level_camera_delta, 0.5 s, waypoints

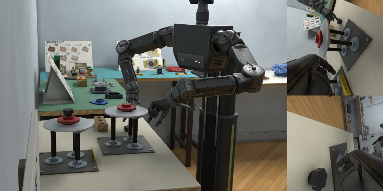R -65 596 2067, -46 82 -34, 58 -1 -81, 45, tips 13 0 105, 13 79 106, 5 37 62, -9 34 56, -18 33 49. L 50 468 1617, -51 82 -26, 45 0 -89, 36, tips 12 -6 104, 13 -72 105, 5 -37 62, -8 -34 56, -18 -33 50. Base. Camera 649, 0 21 98, 100 -2 0

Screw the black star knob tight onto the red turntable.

R501511501500499500501t500500500i500500500m500500500r500500500l501500499 L500500500500500500499t500500500i500500500m500500500r500500499l500500500 B500500500
